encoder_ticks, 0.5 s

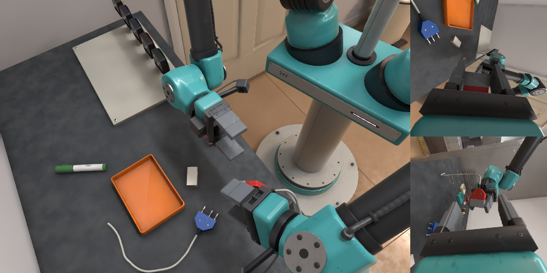R joints -1 36 129 -82 -68 98, 570 -36 185, 21 98 2, -6 0 100, 72. L joints -6 43 82 55 63 148, 661 40 179, 0 -92 -39, -14 -39 91, 50. Camera 810 152 720, -34 -39 -86, -67 74 -7
2038,2456,3517,1116,1269,3165,72,1977,2533,2986,2668,2763,3734,50

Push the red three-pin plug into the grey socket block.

2088,2312,3578,1077,1492,3232,72,1897,2486,3094,2502,2517,3775,40
